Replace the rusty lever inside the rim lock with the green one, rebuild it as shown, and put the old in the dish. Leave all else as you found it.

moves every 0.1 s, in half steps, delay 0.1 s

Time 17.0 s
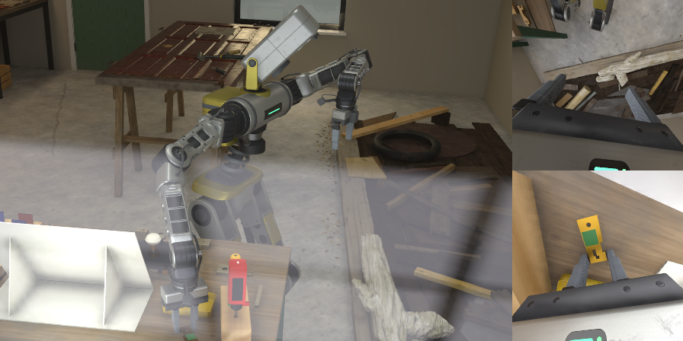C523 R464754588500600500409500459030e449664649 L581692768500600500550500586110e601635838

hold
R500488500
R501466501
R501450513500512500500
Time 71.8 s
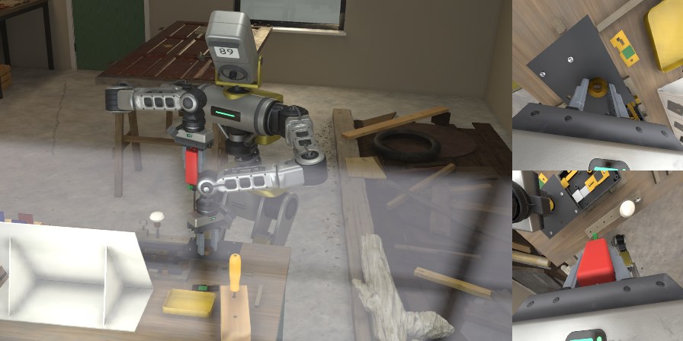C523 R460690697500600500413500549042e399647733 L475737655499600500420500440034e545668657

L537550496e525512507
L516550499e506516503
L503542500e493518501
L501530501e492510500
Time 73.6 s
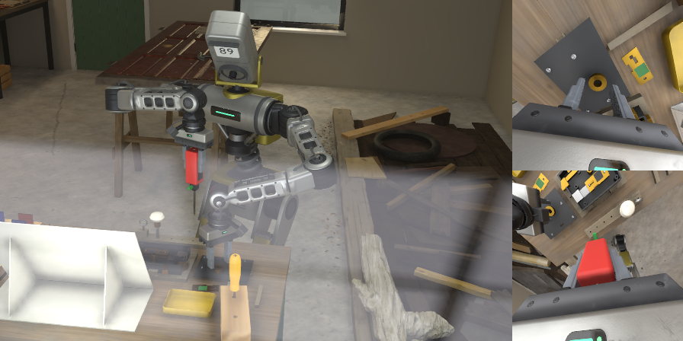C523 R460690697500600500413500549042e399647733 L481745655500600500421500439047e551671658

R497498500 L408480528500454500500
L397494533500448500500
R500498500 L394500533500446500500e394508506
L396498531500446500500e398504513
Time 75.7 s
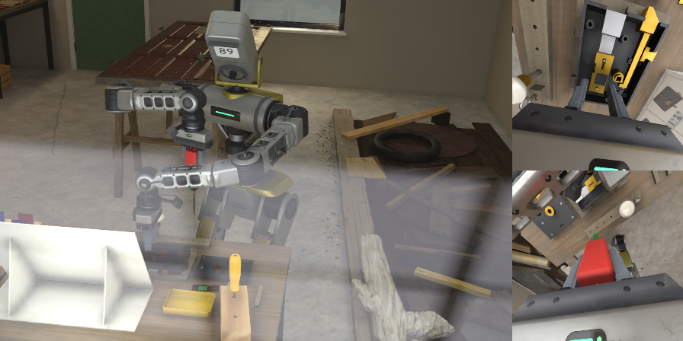C523 R460690697500600500413500549042e399647733 L429742669501600500486500401036e500675667

L500520500
hold
hold
hold
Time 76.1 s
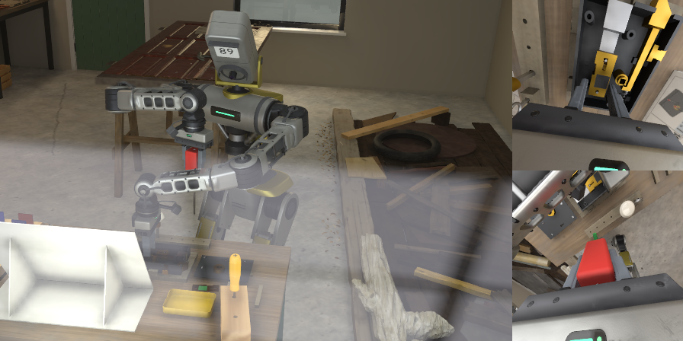C523 R460690697500600500413500549042e399647733 L429746669500600500486500401036e499677668

L500500500500500500464
hold
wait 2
L499496501
L499480501
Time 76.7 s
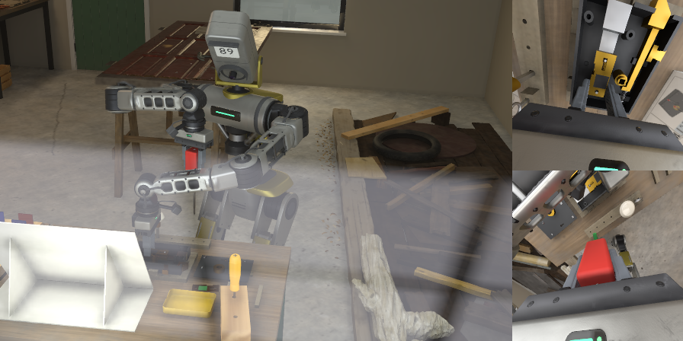C523 R460690697500600500413500549042e399647733 L429746669500600500486500401030e499677668

L504462499
L529464484500498500500
L556478467500494500500
L581490455500490500500e581488463
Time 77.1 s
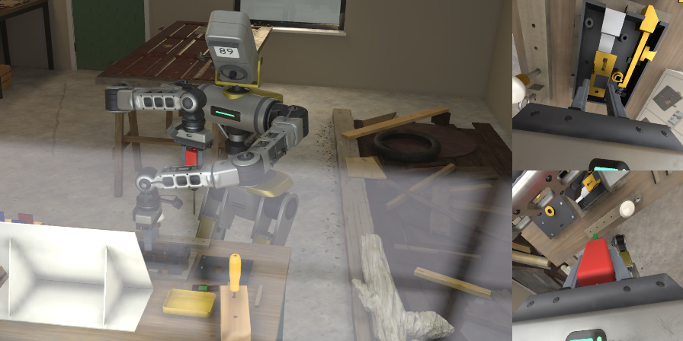C523 R460690698500600500413500549042e399647733 L431740668500600500486500401030e502674666

L592496450500490500500e590486465
L598498447500490500500
L597498448501490499500
L591500451501490499500
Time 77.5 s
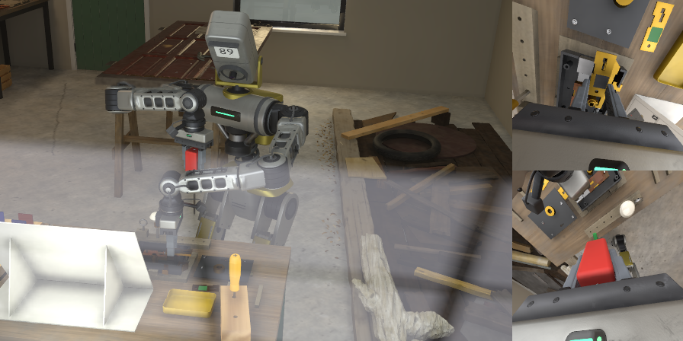C523 R460690697500600500413500549042e399647733 L450739657499600499494499400030e521672659

L581504455500492500500
L558514468500494500500
L533522483
L513518493
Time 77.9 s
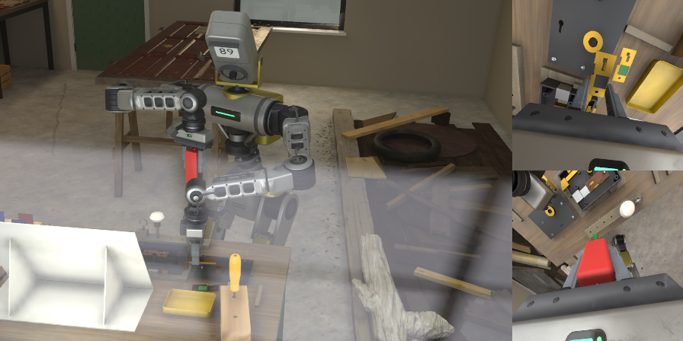C523 R460690697500600500413500549042e399647733 L467740648499600500500500400030e537672657

hold
hold
hold
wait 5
L501506483
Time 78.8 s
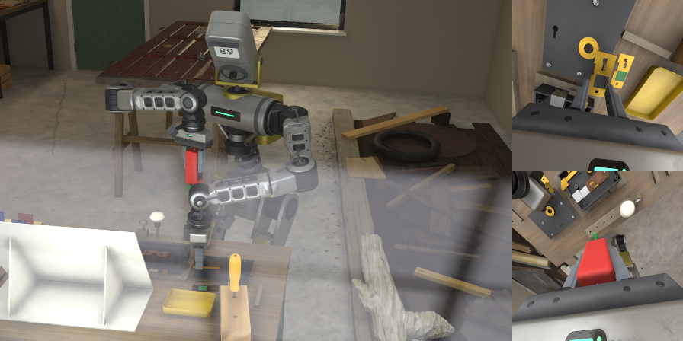C523 R460690697500600500413500549042e399647733 L468743647500600500500500400030e539673657

L501514463e489498500
L500522450500498500500
L499526446
L500530462
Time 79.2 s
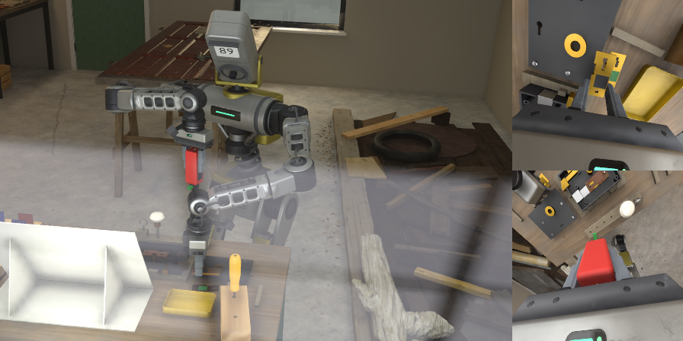C523 R460690697500600500413500549042e399647733 L468746640500600500501500400030e537674657

L501528483
L500522494
L501516499499500499500
L500512500
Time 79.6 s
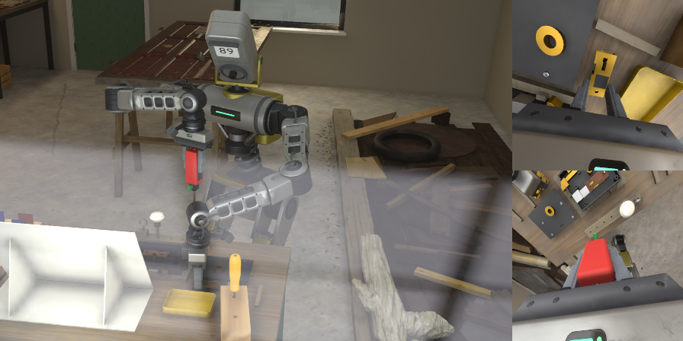C523 R460690697500600500413500549042e399647733 L468752635500600500501500400030e534677658

L499506501
L500502500
hold
hold
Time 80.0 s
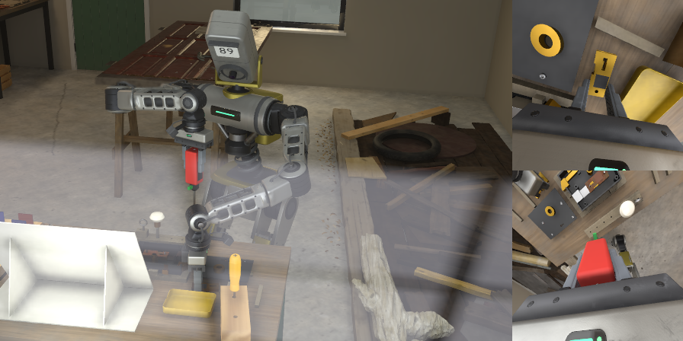C523 R460690697500600500413500549042e399647733 L468754635500600500501500400030e533678658

hold
L500500500500500500510
L500500500500500500507
hold
hold
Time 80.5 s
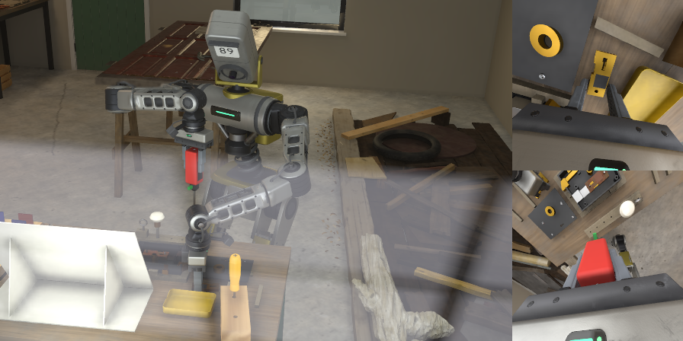C523 R460690697500600500413500549042e398647733 L468754635500600500501500400037e533678658

L500484503
L500456503
L490434507
L475428520500502500500
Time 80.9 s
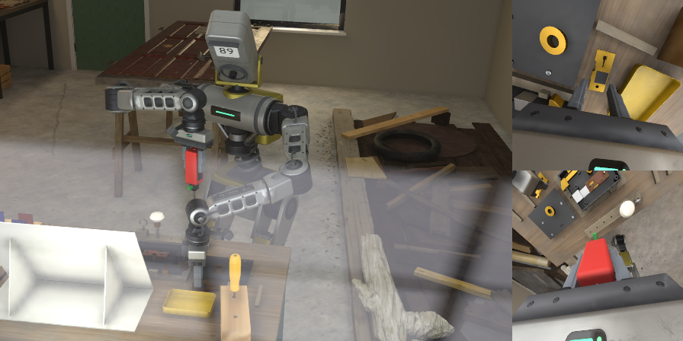C523 R460690697500600500413500549042e398647733 L468747635500600500501500400037e534676658

L452444542500506500500e466474496
L424474565500510500500e439486502
L406496579501510499500
L402502583501510499500
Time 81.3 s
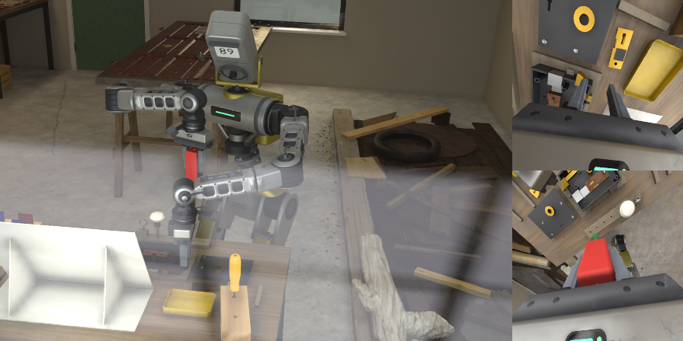C523 R460690697500600500413500549042e399647733 L456738646500600500496500400037e528671657

L402502583500510500500
L402502583500510500500
L417510572501508501500e419506534
L440528550500506503500
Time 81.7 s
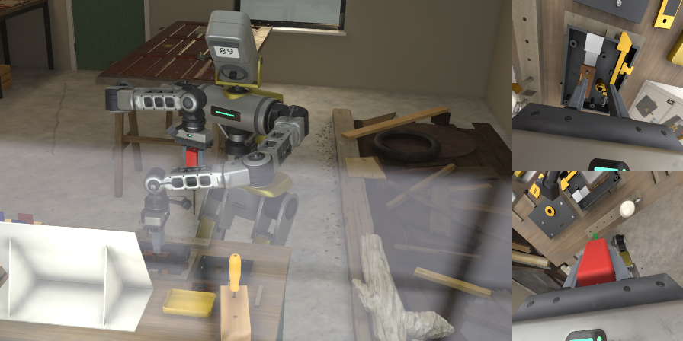C523 R460690697500600500413500549042e399647733 L435739664501600500489500401037e508673663

L468538527499504501500
L488536511
L499526501
hold
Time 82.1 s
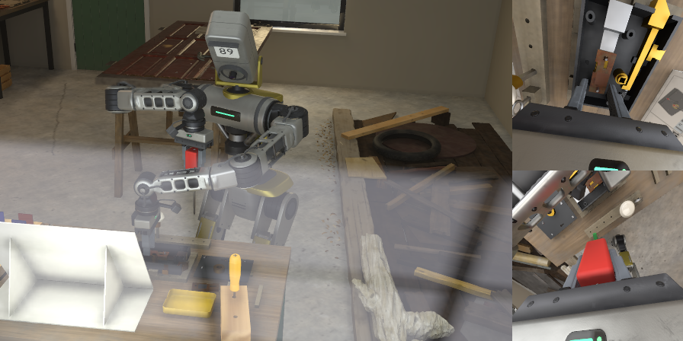C523 R460690697500600500413500549042e399647733 L429746669500600500486500401037e499676668

hold
L500500500
hold
L500500500500500500464
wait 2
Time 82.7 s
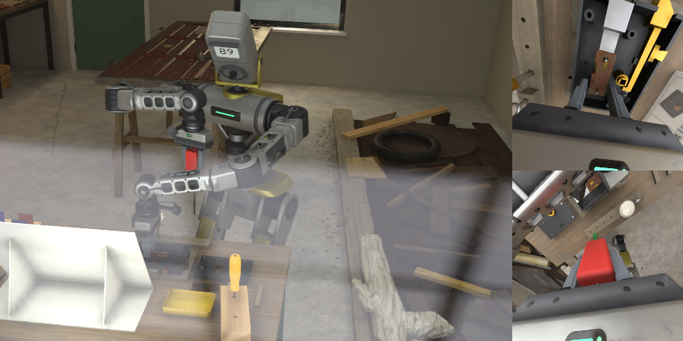C523 R460690697500600500413500549042e399647733 L429747669500600500486500401035e499677668

hold
L500490500
L500472500
L506462489
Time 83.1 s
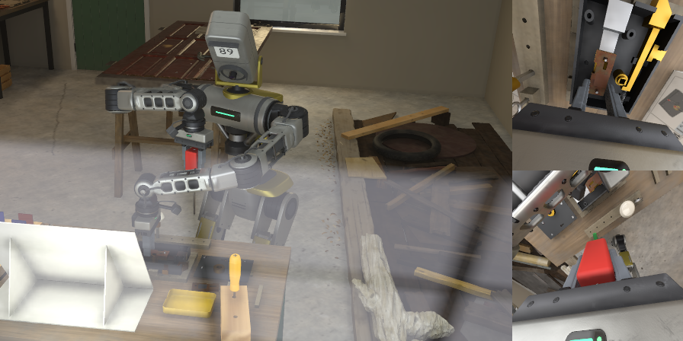C523 R460690697500600500413500549042e399647733 L428745669500600500486500401029e499677668

L518468470
L532480446
L547494427
L554500414e548490478
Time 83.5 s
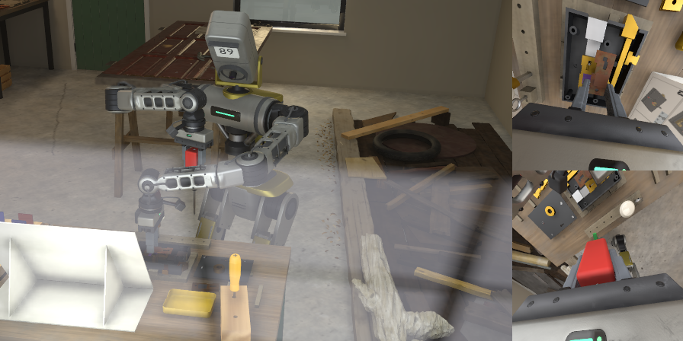C523 R460690697500600500413500549042e399647733 L433740661500600500486500401029e503674665

L556502410
L556500407500500500500
L556502410
L557502412
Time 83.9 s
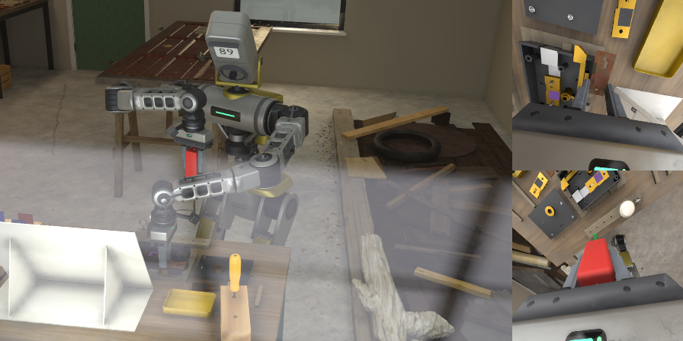C523 R460690697500600500413500549042e399647733 L446740641500600500486500401029e513673661

L556502410
L553502413
L550502418
L542500434
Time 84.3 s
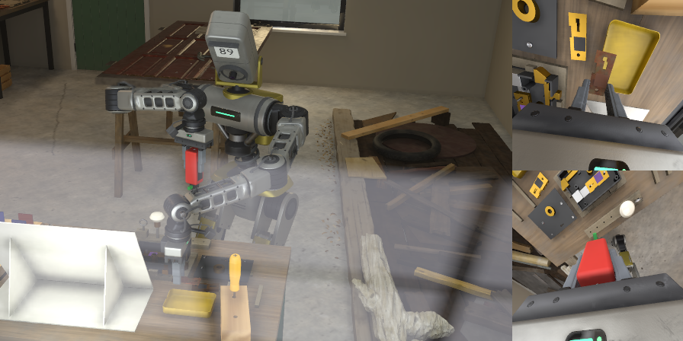C523 R460690697500600500413500549042e399647733 L457741622500600501486501401029e517674660

L530500453
L517500474
L506500489
hold
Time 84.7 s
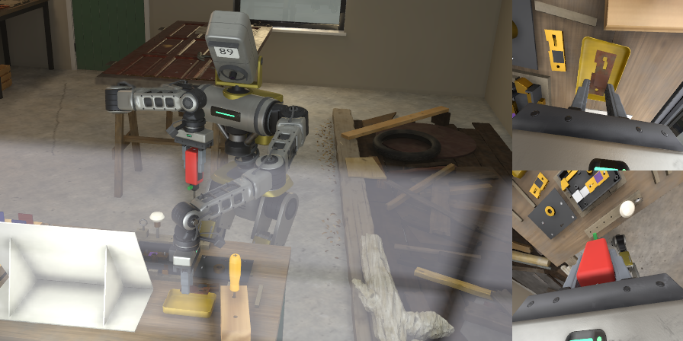C523 R460690697500600500413500549042e399647733 L463741613500600500486500401029e516674660

hold
hold
L501518499e494502503
L504538496
L504548499
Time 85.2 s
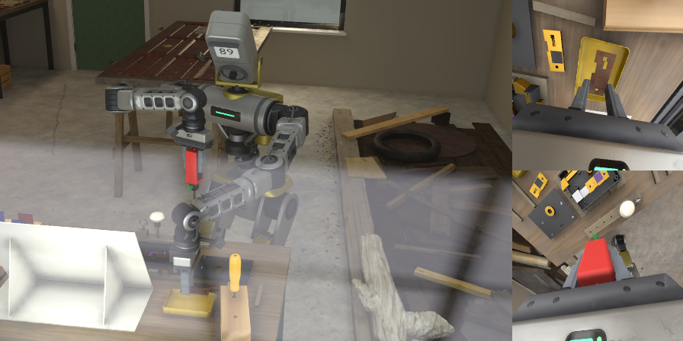C523 R460690697500600500413500549042e399647733 L463742613500600500486500401029e516674660

L501546499
L500536500
L500524500
L500512500
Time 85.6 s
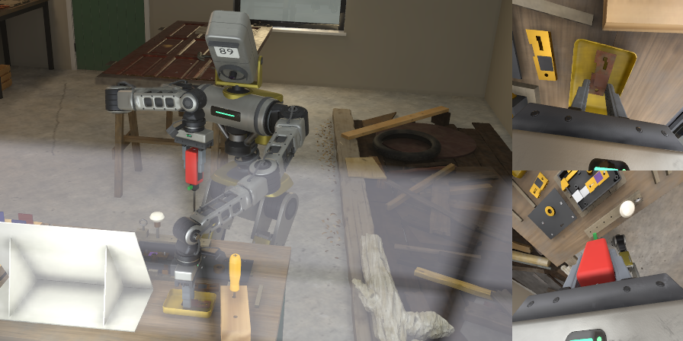C523 R460690697500600500413500549042e399647733 L464752613500600500486500401029e512679662

hold
hold
hold
L500500500500500500510
L500500500500500500507
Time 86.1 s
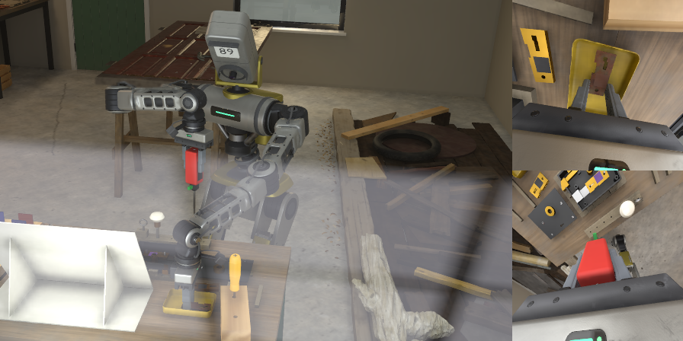C523 R460690697500600500413500549042e399647733 L464753612500600500486500401029e512680663

hold
hold
L500496500
L500476500
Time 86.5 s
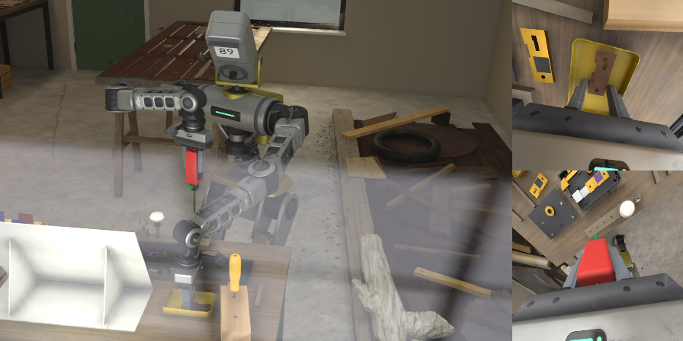C523 R460690697500600500413500549042e399647733 L464753612500600500486500401036e512680663

L501456504
L506454527500496500500
L512466551500490500500
L517486571500486500500e577482483
